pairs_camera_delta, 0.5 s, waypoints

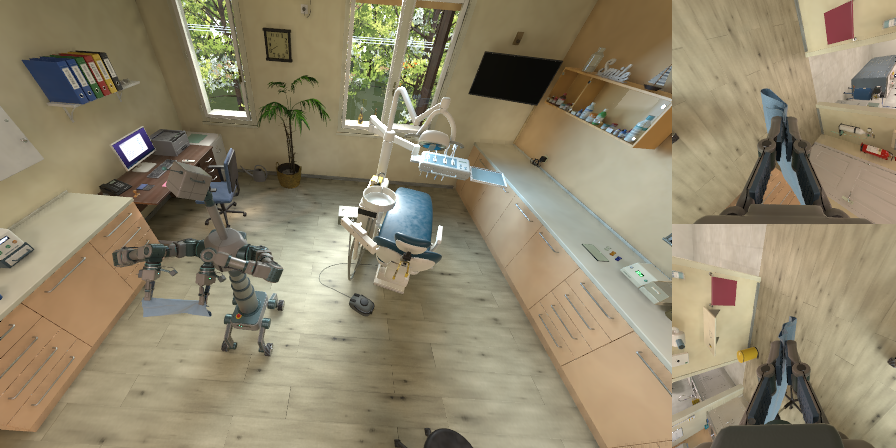R -883 343 1134, -11 99 -4, -29 1 96, 3. L -620 362 1124, -10 99 -5, -32 -8 -94, 3. Base. Camera 2419, 6 -73 -68

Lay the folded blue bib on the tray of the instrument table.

R: position x=+1 y=+0 z=+0 rotation rx=+0.0 ry=-0.1 rz=+0.1 grip=+3 | L: position x=+1 y=+0 z=+0 rotation rx=+0.0 ry=-0.1 rz=+0.0 grip=-3 | base forward=+90 left=+93 turn_left=+6.9
